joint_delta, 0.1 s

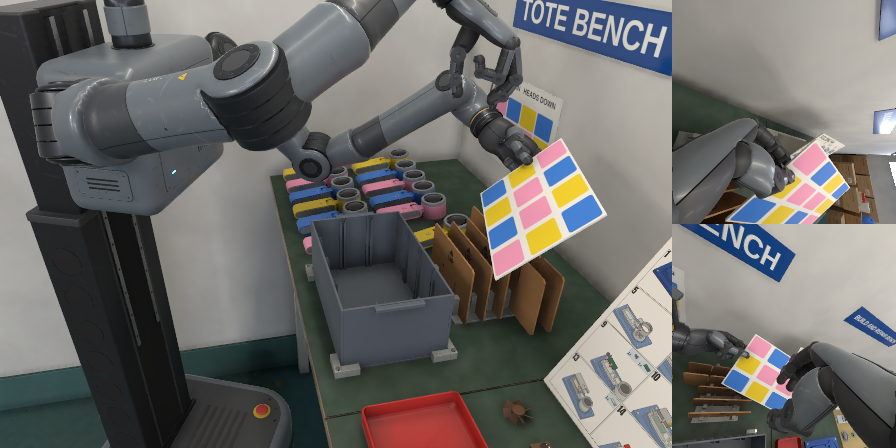R joints 96 36 -47 70 -117 102 -129, 604 11 1196, -9 0 -100, 99 -7 -9, 35, tips 17 19 124, 26 70 125, 6 70 125, -13 40 67. L joints 37 13 5 90 61 -72 84, 711 94 1056, 9 -100 3, -79 -5 61, 0, tips 18 -40 123, 24 -54 124, 6 -52 124, -14 -43 56. Torso joints 622. Base. Camera 565 -767 1403, -19 84 -50, 98 22 -1

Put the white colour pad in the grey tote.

R507543508452521528444494t500502499i500497500m500498499r500500500 L497501459559524483509501t505471486i499514494m500514492r500500500 B500500500
